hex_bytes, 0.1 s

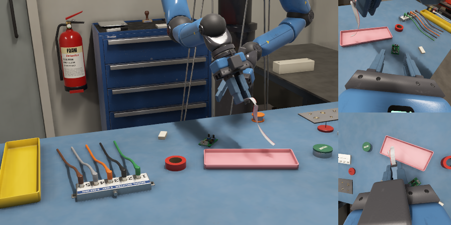R 195 363 1113, 34 85 -41, -87 12 -47, 17. L 173 410 1259, -46 49 -74, -85 0 52, 51. Camera 525, -1 34 94, 100 3 0

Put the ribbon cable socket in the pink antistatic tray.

81C7DB84380B81E839FF98017FF7F8800800800752
